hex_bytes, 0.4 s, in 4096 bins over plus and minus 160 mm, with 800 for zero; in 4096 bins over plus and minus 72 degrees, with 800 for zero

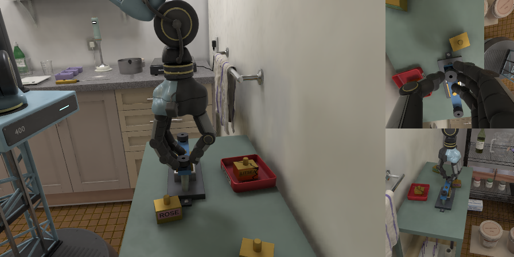R -34 292 552, 0 100 0, -98 0 18, 26, tips 0 -23 175, 30 16 177, 0 26 179, -30 15 177. Camera 403, -2 38 92, 100 5 0

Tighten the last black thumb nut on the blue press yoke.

8037FE80A7FF7FF8E1EF580086D7C68007BA7E18007A57E38007BA7E1
